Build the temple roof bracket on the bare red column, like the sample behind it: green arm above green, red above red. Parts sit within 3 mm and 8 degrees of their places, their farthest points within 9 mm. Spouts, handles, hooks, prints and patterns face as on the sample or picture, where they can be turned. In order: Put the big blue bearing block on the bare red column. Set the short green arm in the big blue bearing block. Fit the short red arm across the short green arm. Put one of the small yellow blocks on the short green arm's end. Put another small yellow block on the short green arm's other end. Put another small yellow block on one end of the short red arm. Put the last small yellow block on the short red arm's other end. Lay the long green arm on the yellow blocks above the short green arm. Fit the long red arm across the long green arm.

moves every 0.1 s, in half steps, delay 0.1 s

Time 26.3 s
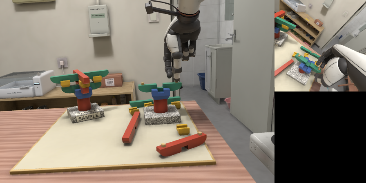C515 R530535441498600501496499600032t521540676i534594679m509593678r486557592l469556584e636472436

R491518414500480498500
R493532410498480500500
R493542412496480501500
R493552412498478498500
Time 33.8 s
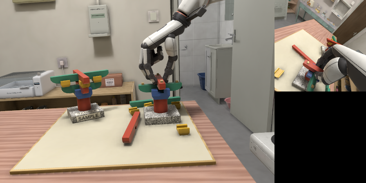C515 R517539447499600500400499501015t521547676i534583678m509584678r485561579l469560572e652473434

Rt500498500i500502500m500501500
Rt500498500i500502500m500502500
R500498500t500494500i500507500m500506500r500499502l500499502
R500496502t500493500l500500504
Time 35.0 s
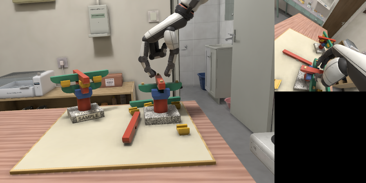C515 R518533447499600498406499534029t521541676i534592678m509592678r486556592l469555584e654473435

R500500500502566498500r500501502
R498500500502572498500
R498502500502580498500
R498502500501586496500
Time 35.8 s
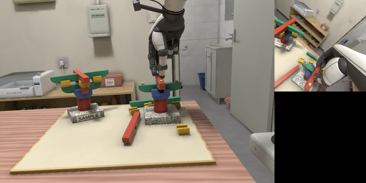C515 R518533447497600500491500600029t521541676i534592678m509592678r486557594l470555585e630472435

R500500502499512496500
R502500500500504498500
hold
hold
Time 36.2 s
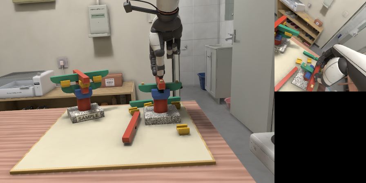C515 R517533447499600500501500600029t521541676i534592678m509592678r486557594l470555585e623472434

R500504502
R500508502
R502512502500502500500
R502514502
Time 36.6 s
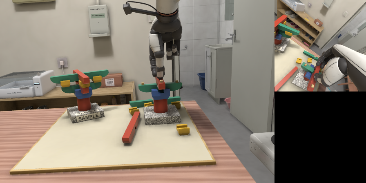C515 R517534447499600500501500600029t521541676i534592678m509592678r486557594l470555585e623473434

R502518500
R500518500
R502520500m500501501
R502526500t500500501
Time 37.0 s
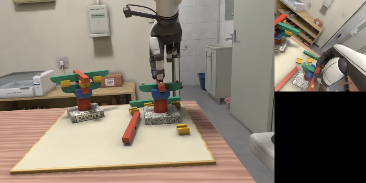C515 R517536447499600501502499600029t521541676i534592678m509591677r486557594l470555585e623473434

R504534499
R504540499m500502502
hold
hold
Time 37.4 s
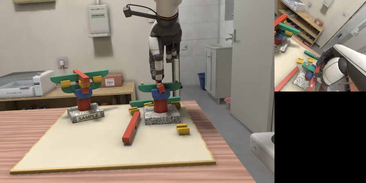C515 R516536447498600500502500600028t523542677i534592678m509590677r486557594l470555585e623472434

R506542499m500503503
R506546499m500504503
R506548499501500496500t497499500
R506550499
Rm500505504
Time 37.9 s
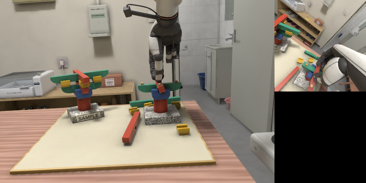C515 R516536447498600499502501600028t523541676i534592678m509590676r486557594l470555585e623472434

Rt496499501
Rt497499501i500499500m500505504
Rt498503499i499497499m500502501r500500499l500500499
Rt499507499i499496499m500499501r500500496l500500496
Rt499507499l501500496
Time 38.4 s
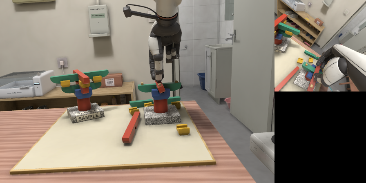C515 R516537447498600499502501600028t523541676i534591678m509590676r486557593l470555585e623473434

R506544501t499508499i500498499m500498501r500500497
R506520501t498504500i500501500m500500502r499500500l501500500
R504498501t498500500i500504500m500504502r500500502l500500502
R504492501t497495501i501505501m500506502r500500503
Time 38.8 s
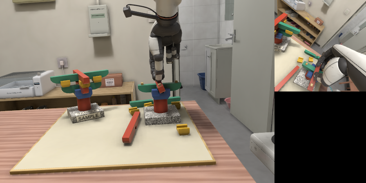C515 R517537447499600498502502600021t525545676i533588677m509588675r486557590l471555581e623473434

Rt497493501i501504501m500505502r500500503l500500503
R502496502t499496501
hold
hold
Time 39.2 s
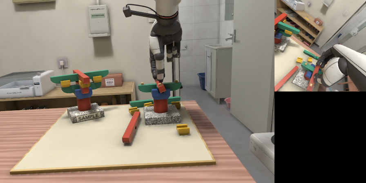C515 R517536447500600500502500600033t521539677i534593678m509594678r486557593l470555585e623473434

hold
R500496502
R500490502500498500500
R501484504498490500500
R501482506498484500500
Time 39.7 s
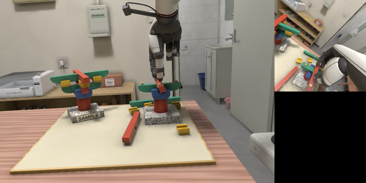C515 R517534447500600500500500600033t521539677i534593678m509594678r486557593l470555585e623473434

R502486510496476501500
R500492512494470501500
R498496513492466499500
R498498513492466499500
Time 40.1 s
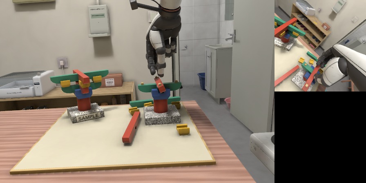C515 R517532449501600497481504598033t521539677i534593678m509594678r486557593l470555585e628472435

R498498513494464501500
R498498513494464501500
R498498511494464499500
R498500513494464499500
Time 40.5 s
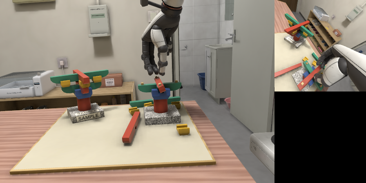C515 R516532451504600492455509589033t521539677i534593678m509594678r486557593l470555585e635472436

R498498513494464499500
R498498513494464499500
R498500511495464497500
R498500511495464497500
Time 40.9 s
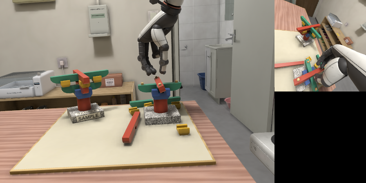C515 R516532453510599490432514572033t521539677i534593678m509594678r486557593l470555585e638472436

R498498511495464497500
R498498513495464497500
R498498513495466497500
R498500511497466496500
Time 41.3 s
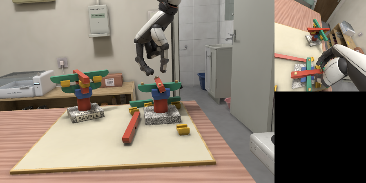C515 R515532456517598490416519550033t521539677i534593678m509594678r486557593l470555585e637472436

R498502511497464496500
R498502511497464494500
R498506511497466494500
R498514511497466494500
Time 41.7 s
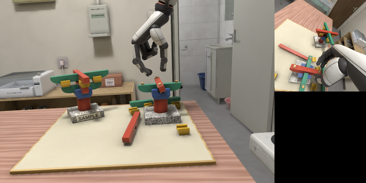C515 R515532458523597494406524525033t521539677i534593678m509594678r486557593l470555585e633472437

R500518510499468496500
R499520508499474496500
R501514506500482498500
R501508504500490498500
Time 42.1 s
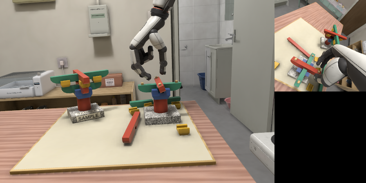C515 R514536460528596499404528504033t521539677i534593678m509594678r486557593l470555585e628472438

hold
hold
hold
R502500500
hold
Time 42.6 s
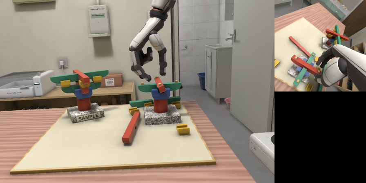C515 R514537460528596500404528501033t521539677i534593678m509594678r486557593l470555585e627472439

R504504499
R508510499500498502500
R510518500
R512520500502500500500
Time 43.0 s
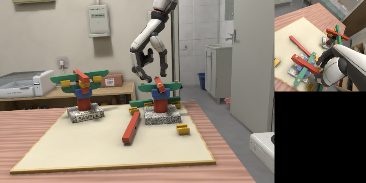C515 R515539460528596500404528500033t521539677i534593678m509594678r486557593l470555585e628472439

R508516501502500500500t500506500i500495500m500494500
R506508499
Rt500506500i500495500m500494500
Rt500505500i500495500m500494500
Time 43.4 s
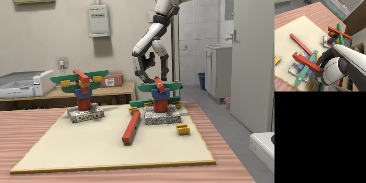C515 R517542460528596501404528500022t522544677i534589678m509588678r486557593l470555585e630472438

Rt500505500i500495500m500494500
Rt500502500i500494500m500499500
Rt500506498i499497499m500497498
Rt501517494i498493497m499491496r500501497l500501497
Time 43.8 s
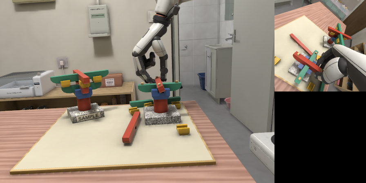C515 R517542460528596501404528500017t522546677i534585679m509585679r486557593l470555585e630472438

Rt502528490i497488495m499486494r500500496l501500496
Rt503530489i497486495m499485493r500500496l501501496
R502498502501500504500r500500496l501501496
R502498502499500508500i498486495r500500496
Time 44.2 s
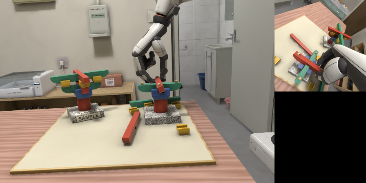C515 R517542460527596501404527500013t521549676i533584678m509584678r486557589l470556580e630472438

R506496501500500514500r500501496l500501497
R508494501500500522500r500501496l500501497
R510494500500502526500
R511496502501502528500r499501496l500501497
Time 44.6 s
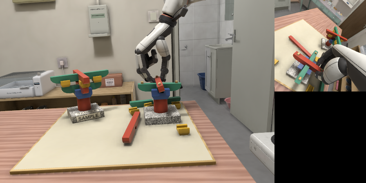C515 R517542460515599501401515500013t521549676i534584678m509584678r486558584l470558576e637472436

R511498502501500528500
R511498502500500526500r499501497l500501497
R508500501499502520500r500502498
R506500501498500514500
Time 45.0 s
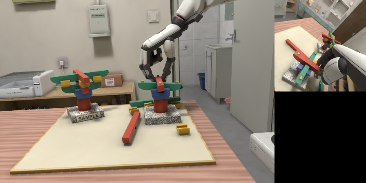C515 R518542460496600501400496500013t522549676i534584678m509584678r486559580l469559573e649473432

R502502502499500508500
hold
R500502500
hold
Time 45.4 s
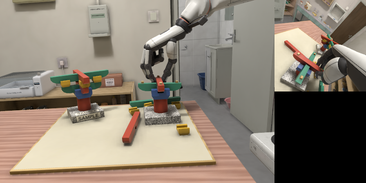C515 R518542460491600501400491500013t521549676i534584678m509584678r486560579l469559572e653473430

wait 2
Rt501515496i499493498m499493497
Rt500501500i500499500m500499500
Rt500499500i500501500m500501500
Rt500499500i500502500m500502500
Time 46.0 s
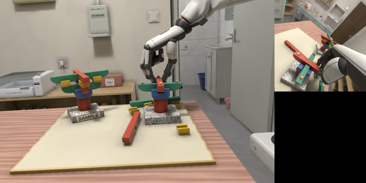C515 R518542460491600501400491500015t521548677i534585678m509584678r486560579l469559572e653473430

Rt500499499i500502499m500502499
Rt500498500i500502500m500502500
Rt500494500i500505500m500506500r500500504l501498504
R502494498t500495500m500505500r500498505l500498505
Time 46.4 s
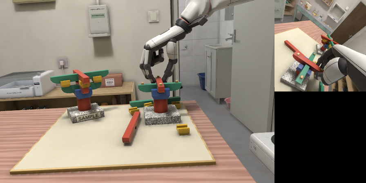C515 R518542460491600501400491500020t521546676i534587678m509587678r486560579l469559572e653473430

R500482490t500497500r500497510l501498508
R500472476500502500500r500498507l501498506
R498468456498510500500r500500505l500500504
R498470443498518500500r500500503l500500502
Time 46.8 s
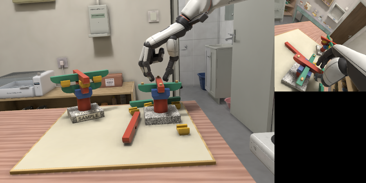C515 R518539458491600501400491501029t521541677i534591678m509592678r486557589l470556580e655474431

R500482451498514500500r500500503l500500503
R500492465498508500500r500500503l501500502
R499500484498520498500l501499502
R501502494496538499500
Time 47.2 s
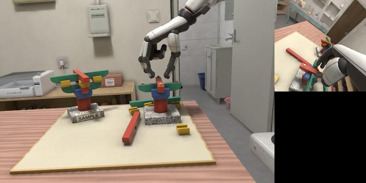C515 R517535448490600501401490512029t521541677i534591678m509592678r486557593l469556584e659474433

R502500498494546499500
R500500500496550501500
R498500500496556499500
R500502500496560499500
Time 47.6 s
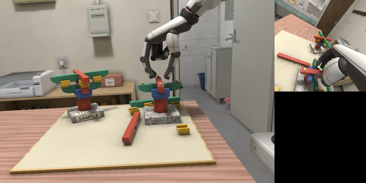C515 R518535447491600500410491543029t521541677i534591678m509592678r486557594l470555585e658474436

R500500500496570499500
R500502500494580499500
R498502500493588497500
R498502502493592497500
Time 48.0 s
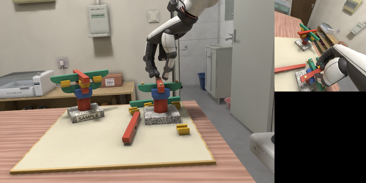C515 R517535447489599500445494583029t521541677i534592678m509592678r486557594l470555585e649472438

R498502502494578491500
R496504503495552483500
R494504501497530480500
R496504501498512486500
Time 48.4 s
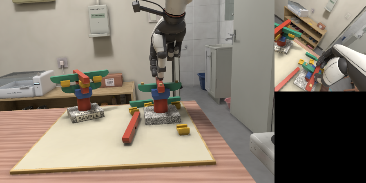C515 R517534447493600501498499600029t521541677i534592678m509592678r486557594l470555585e628472435

hold
R504500501500500498500
hold
R502500502
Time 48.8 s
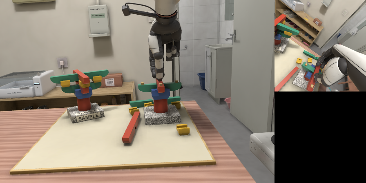C515 R517535447499600500503500600029t521541677i534592678m509592678r486557594l470555585e622473434

hold
hold
R503498504
hold
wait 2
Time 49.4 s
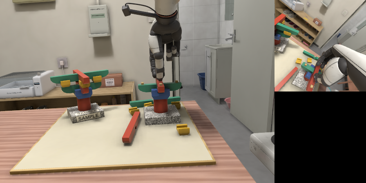C515 R517535448499600500503500600029t521541677i534592678m509592678r486557594l470555585e622473434

R502506502
R502510502
R500514502500502500500
R500514502
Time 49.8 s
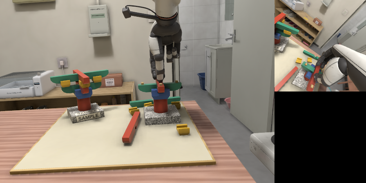C515 R517537448500600500504500600029t521541677i534592678m509592678r486557594l470555585e622473434

R502514502
R504514501
R502516502
R502520502
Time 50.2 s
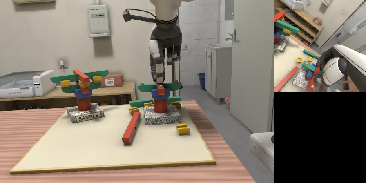C515 R517539448499600500504500600029t521541676i534592678m509592678r486557594l470555585e622473434

R502522502
Rt500501500
hold
Ri500501501
R500518500t500499501i500503501m500503501
R500508500
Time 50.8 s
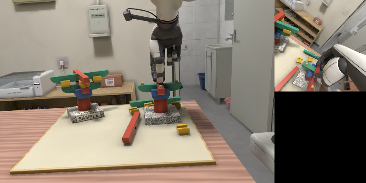C515 R517539448498600500504500600029t521541676i534591678m509591678r486557594l470555585e623473434

R502496500t501497500i500505500m500504500
R502486500t501491500i500511500m500509500
R504476497t500491500i500508500m500507500
R508458486500498500500t500495500i500503500m500503500
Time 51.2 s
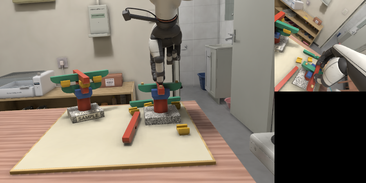C515 R517538448499600500504500600038t522537677i534597678m509597678r486557594l470555585e622473434

R511446472t500499500
R518452452500496500500
R524472437i500499500
R528502424500496498500
